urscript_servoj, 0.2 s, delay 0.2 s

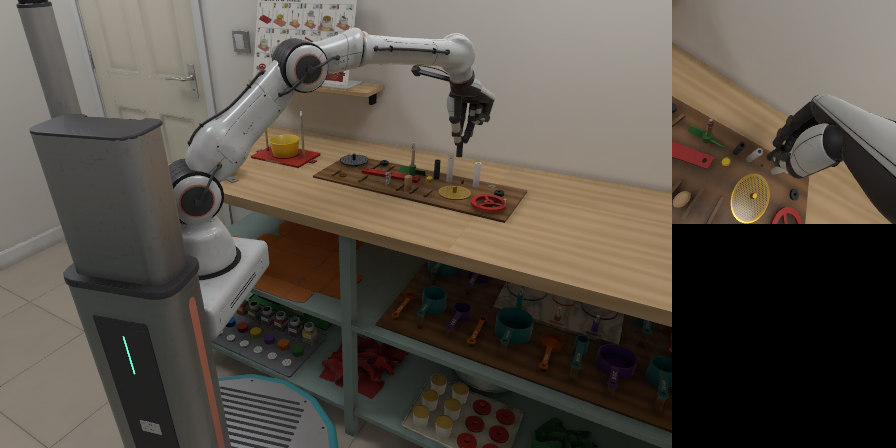R joints 49 43 55 6 59 -55, 644 -537 1014, 0 0 -100, 94 -33 0, 6, tips 21 52 176, 34 79 178, 9 80 177, -14 60 79, -31 59 72. Torso joints 468. Base. Camera -795 -582 1495, 84 25 -48, 27 -96 -3
servoj([0.8491, 0.7419, 0.9639, 0.1128, 1.0365, -0.9530])
rq_move(243)
set_thumb([0.021, 0.052, 0.176])
set_index([0.034, 0.079, 0.178])
set_middle([0.009, 0.080, 0.177])
set_ring([-0.014, 0.060, 0.079])
set_little([-0.031, 0.059, 0.072])
set_torso([0.468])
set_base([0.000, 0.000, 0.0000])

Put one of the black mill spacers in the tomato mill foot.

servoj([0.7409, 0.5634, 1.1184, 0.0374, 1.0252, -0.8076])
rq_move(255)
set_thumb([0.023, 0.064, 0.172])
set_index([0.033, 0.071, 0.175])
set_middle([0.008, 0.075, 0.175])
set_ring([-0.014, 0.061, 0.079])
set_base([0.000, 0.000, -0.0001])
